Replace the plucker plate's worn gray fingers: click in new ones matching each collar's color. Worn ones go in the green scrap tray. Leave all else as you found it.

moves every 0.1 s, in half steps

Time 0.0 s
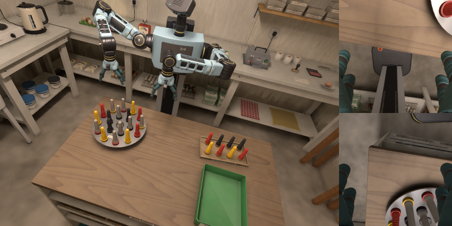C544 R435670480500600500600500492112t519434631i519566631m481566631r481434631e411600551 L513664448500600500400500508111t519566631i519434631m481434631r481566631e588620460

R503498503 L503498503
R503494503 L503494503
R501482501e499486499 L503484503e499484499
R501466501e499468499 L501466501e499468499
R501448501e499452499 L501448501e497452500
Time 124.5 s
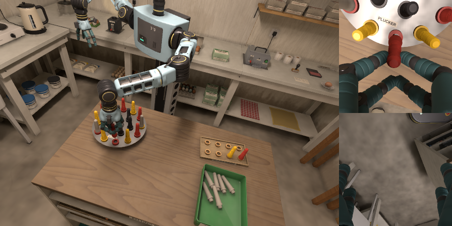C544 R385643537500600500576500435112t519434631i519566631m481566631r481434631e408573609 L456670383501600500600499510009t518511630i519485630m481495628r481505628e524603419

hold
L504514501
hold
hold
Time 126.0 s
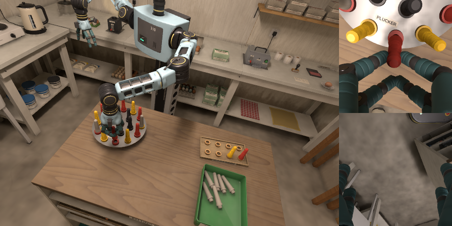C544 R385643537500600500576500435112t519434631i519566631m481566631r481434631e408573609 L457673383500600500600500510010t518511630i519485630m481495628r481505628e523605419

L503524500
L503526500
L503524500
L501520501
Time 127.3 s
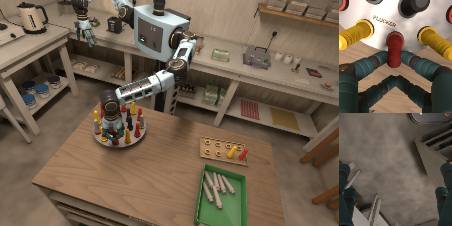C544 R385643538500600500576500435112t519434631i519566631m481566631r481434631e408573609 L457680383500600500600500510009t519511630i519485630m481496627r481505628e522608419

L504534496m500535470
L503538494t500470480m500535469r500464469
L503538494t500469479i500544464m500536467r500464467
L503536494t500468478i500546462m500537465r500462465
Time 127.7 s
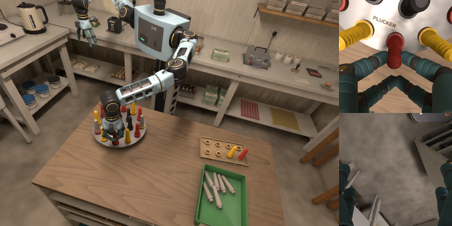C544 R386643539500600500576500435112t519434631i519566631m481566631r481434631e407573609 L457681383499600501600501510009t519511629i519486629m481496627r481505628e521609420

L503524497t500466476i500548457m500540460r500460460
L501512499t500465475i500548456m500540458r500460458
L503502500i500548455
L501496501t500472483i500541470m500534471r500466471
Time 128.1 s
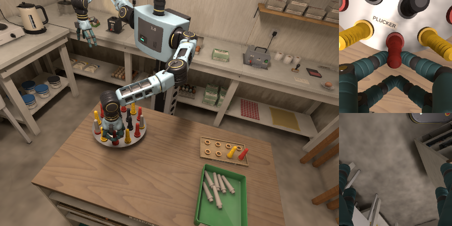C544 R385643538500600500576500435112t519434631i519566631m481566631r481434631e407573609 L457681383499600501600501510009t519511629i519486629m481496627r481505628e522609419

Lt500490495i500516493m500514492r500486492
Lt500501500i500499500m500499500r500501500
Lt500503500i500497500m500497500r500503500
Lt500504500i500495500m500495500r500504500
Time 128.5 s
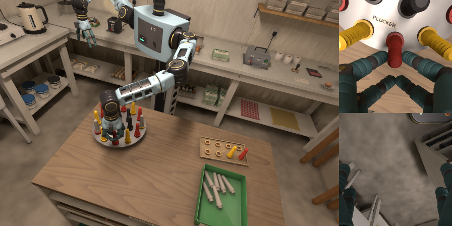C544 R385643537500600500576500435112t519434631i519566631m481566631r481434631e408573609 L457681383500600500600500510015t519514629i519483630m481493628r481507628e522608419

Lt500507501i500493501m500489502r500510502
Lt500507501m500488502r500511502
Lt500503501i500498501m500490502r500510502
Lt500501501
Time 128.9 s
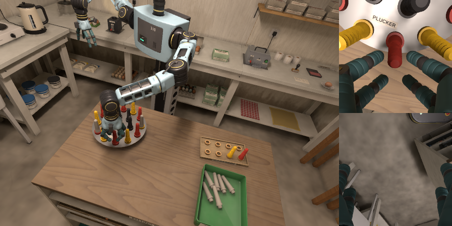C544 R385643537500600500576500435112t519434631i519566631m481566631r481434631e408573609 L457681383500600500600500510027t519521630i519478631m481481630r481518630e522608419

Lm500496501r500504501
hold
hold
L501474501
L496450504499502501500
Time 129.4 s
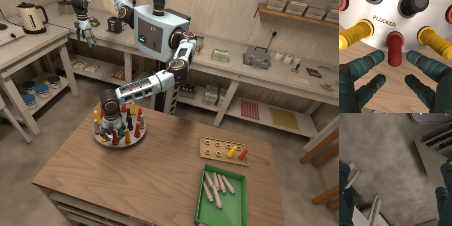C544 R385643537500600500576500435112t519434631i519566631m481566631r481434631e408573609 L457680383500600500600500510027t519521631i519478631m481479631r481521631e523608419

L477432516496510502500e492464500
L453432530493522502500
L435448538489532500500
L428466542486538500500
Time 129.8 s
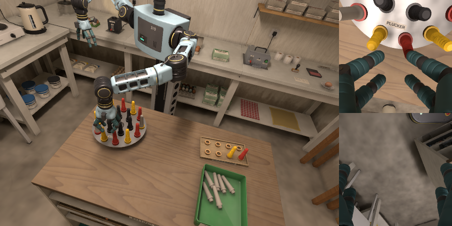C544 R385643537500600500576500435112t519434631i519566631m481566631r481434631e407572609 L451669386499600496600501500027t519521631i519478631m481479631r481521631e520602420

L427482544485540502500
L428490542483542503500
L432498541486540503500
L436502539486536503500
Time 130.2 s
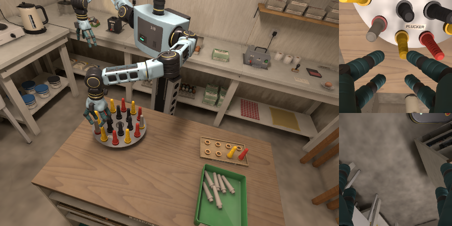C544 R385643537500600500576500435112t519434631i519566631m481566631r481434631e407572609 L437667394496599487597501474027t519521631i519478631m481479631r481521631e513601422

L445508536490528502500
L454510528493520502500
L472508518496512502500
hold
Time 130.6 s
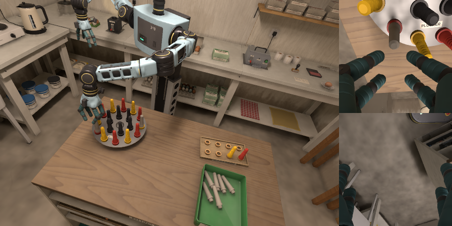C544 R385643537500600500576500435112t519434631i519566631m481566631r481434631e408572609 L430669398494599484593500464027t519521631i519478631m481479631r481521631e507602425

hold
hold
hold
hold
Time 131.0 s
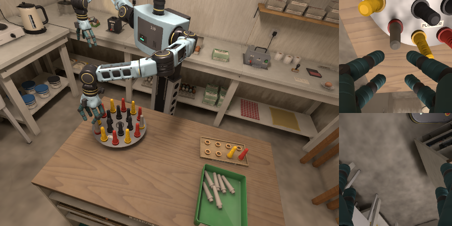C544 R385643537500600500576500435112t519434631i519566631m481566631r481434631e408572609 L429669398493598484593500463027t519521631i519478631m481479631r481521631e507602425

L501516501
L503534500
L503548500
L504550501t500495500i500505500m500505500r500495500
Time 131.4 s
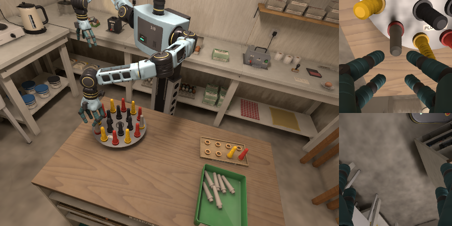C544 R385643537500600500576500435112t519434631i519566631m481566631r481434631e408572609 L429674398493598484593500463026t519521631i519478631m481479631r481521631e506604425

L504540501t500489500i500511500m500511500r500489500
L504528501t500496500i500504500m500503500r500497500
Lt500493497i500512496m500512496r500488496
Lt500485492i500524488m500523488r500477488
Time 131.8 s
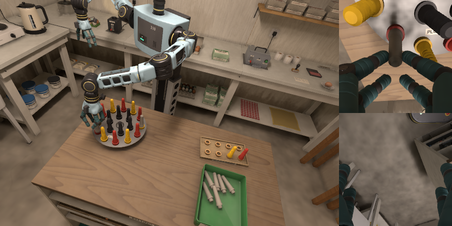C544 R385643537500600500576500435112t519434631i519566631m481566631r481434631e408572609 L429679398493598484593500463012t519514630i519485630m481489629r481510629e505607425

Lt500476486i500535477m500534477r500466477
Lt500476487i500536476m500528480r500472480
Lt500476487i500536476
L503500500
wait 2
L503492500t500468478i500546460m500536467r500463466
L503482500t500466476i500547456m500538463r500462462
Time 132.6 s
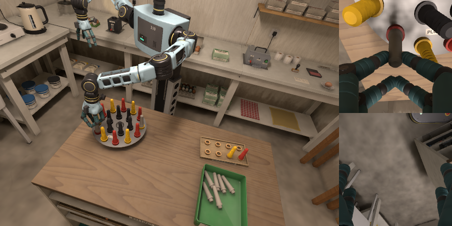C544 R385643537500600500576500435112t519434631i519566631m481566631r481434631e407572609 L429679398493598484593500463009t518513629i519487630m481495626r481504626e505607425

L503464500i500548455m500538462r500462462
L506442500
L517416494
L529394486
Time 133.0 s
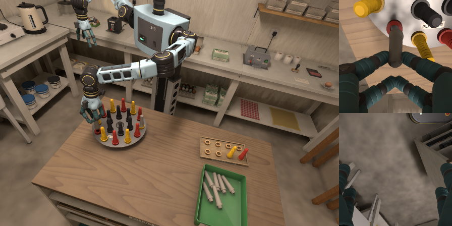C544 R385643538500600500576500435112t519434631i519566631m481566631r481434631e408572609 L430669397493598483593500463009t518512629i519487630m481495626r481504626e507603424

L550384473
L572394461499498501500
L596422447493498502500e587460477
L614452439490496502500e604470479
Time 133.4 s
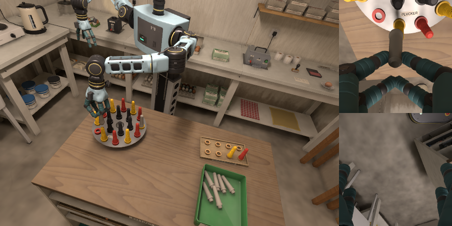C544 R385643537500600500576500435112t519434631i519566631m481566631r481434631e408572609 L441653390492598481593500463009t518512629i519487630m481495626r481504626e518595421

L625476433487494502500
L629490432486492503500
L629500432483492503500
L628510433480492504500
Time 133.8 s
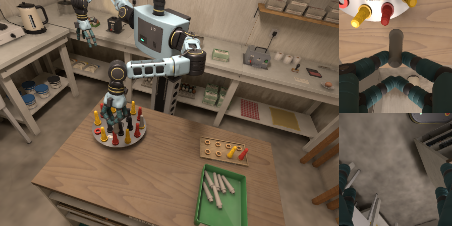C544 R385643537500600500576500435112t519434631i519566631m481566631r481434631e408573609 L462651379491596472594500467009t518512629i519487630m481495626r481504626e537593418

L626514435480492504500
L626518435479490505500
L626520435477490504500
L626520435476490505500t501466476i499548454r500462461
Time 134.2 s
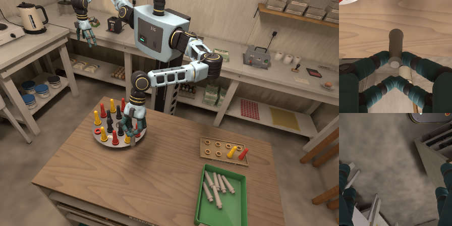C544 R385643537500600500576500435112t519434631i519566631m481566631r481434631e408573609 L483654367490591460596499472009t518512629i519487630m481495626r481504626e556597420

L625520433476490505500
L626522435476490505500
L625524436476490505500
L625524436476488505500
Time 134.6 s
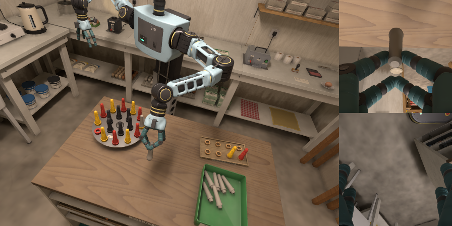C544 R385643537500600500576500435112t519434631i519566631m481566631r481434631e408573609 L503658355489585448598499478009t519512629i519487630m481495626r481504626e570601426

L625524436476490505500
L625526436476490505500
L624528435476490505500
L624528435477490504500
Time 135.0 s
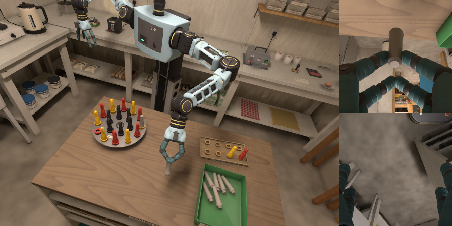C544 R385643537500600500576500435112t519434631i519566631m481566631r481434631e407573609 L523662344490577437599500484009t519512629i519487630m481495626r481504626e580605432

L624530435480492504500
L624530435483492503500
L624530435483494503500
L624532435486494503500
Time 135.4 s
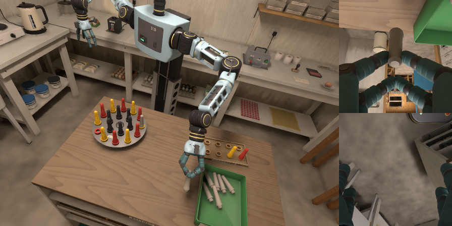C544 R385643537500600500576500435112t519434631i519566631m481566631r481434631e407573609 L544668332491570430599500487009t519512629i519487630m481495626r481504626e584606435

L619540436
Re499502499 L611550439e464506469
L589566449
L565576459t499473484i500541468m500532473r500468473
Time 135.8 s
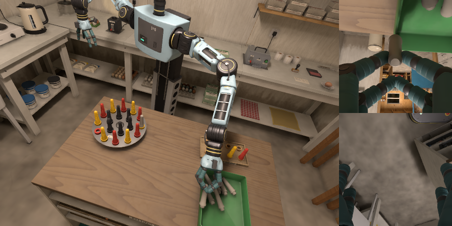C544 R385642537500600500576500435112t519434631i519566631m481566631r481434631e407573609 L559676324490569428599502488009t519512629i519487630m481495626r481504626e579607432

L540578475t500490496i500517493m500513493r500487493
L521566487t500501500i500499500m500499500r500501500
L507542496t501503500i500497500m500497500r500503500
L503520500t500504500i500496500m500496500r500504500
